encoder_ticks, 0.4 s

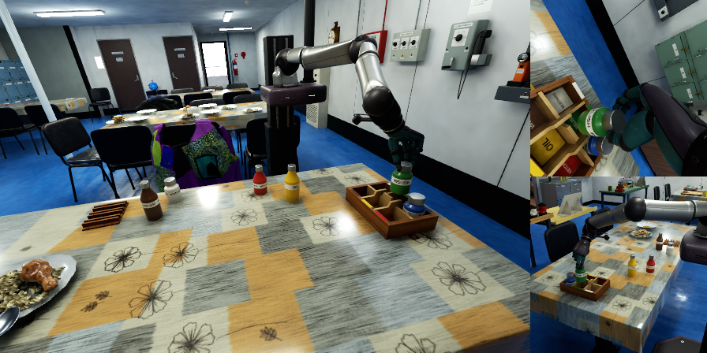R joints -36 86 -63 64 -70 -85 33, 653 204 929, 29 8 -95, -32 95 -1, 35, tips 15 21 124, 24 71 125, 6 70 125, -10 43 56, -22 42 51. Torso joints 823. Base. Camera 1243 -358 1256, -88 16 -44, 21 98 -6
1634,3022,1334,2771,1256,1086,2427,35,15,21,124,24,71,125,6,70,125,-10,43,56,-22,42,51,823,0,0,2048

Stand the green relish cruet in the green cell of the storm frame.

1653,3080,1366,2733,1281,1127,2404,20,17,48,116,22,56,121,6,57,120,-10,44,56,-22,42,51,823,0,0,2048
